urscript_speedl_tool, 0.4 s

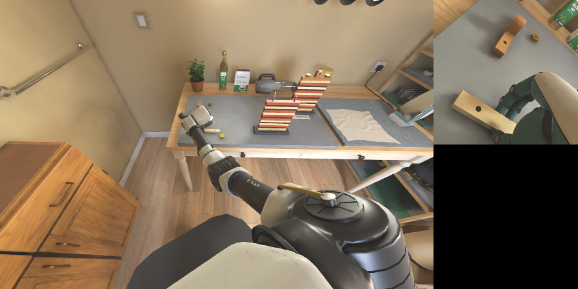R -69 627 627, 0 100 0, 7 0 100, 17, tips 15 30 124, 24 61 125, 6 62 125, -10 40 60, -21 40 54. Base. Head -29 49. Camera 666, 1 78 63, 100 -2 0

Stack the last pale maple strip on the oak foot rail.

speedl(in_tool([-0.050, 0.024, -0.152, 0.00, 0.00, -0.11]), a=5)
rq_move(250)
set_thumb([0.000, 0.000, 0.000])
set_index([0.000, 0.003, 0.002])
set_middle([0.000, 0.000, 0.000])
set_ring([-0.001, 0.002, -0.004])
set_little([-0.002, 0.002, -0.008])
set_base([0.000, 0.000, 0.000])
set_head([0.00, 0.00])
